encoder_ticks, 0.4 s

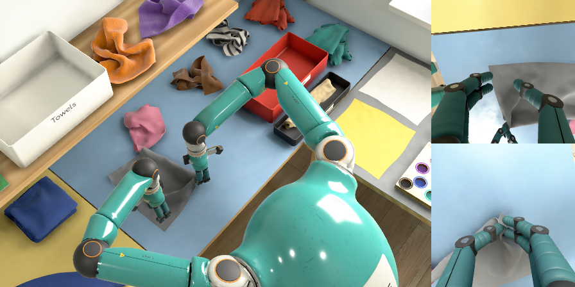R joints 118 52 -89 108 -85 75 108, 461 -64 43, -4 2 -100, -88 47 4, 0, tips 0 -7 144, 12 7 146, -12 7 145. L joints 117 64 -85 114 -84 79 67, 468 131 80, 0 0 -100, 99 -13 0, 34, tips 0 26 146, 12 -25 147, -12 -25 147. Torso joints 364. Base. Camera -251 590 1614, 40 -41 -82, -75 -65 -4
3386,2641,1032,3273,1085,2900,3276,0,0,-7,144,12,7,146,-12,7,145,3383,2779,1078,3339,1093,2952,2813,34,0,26,146,12,-25,147,-12,-25,147,364,0,0,2048

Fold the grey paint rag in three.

3386,2641,1032,3273,1085,2900,3276,0,0,0,140,12,2,143,-12,2,143,3333,2749,1052,3337,1031,2910,2939,35,0,26,146,12,-25,147,-12,-26,147,364,0,0,2048
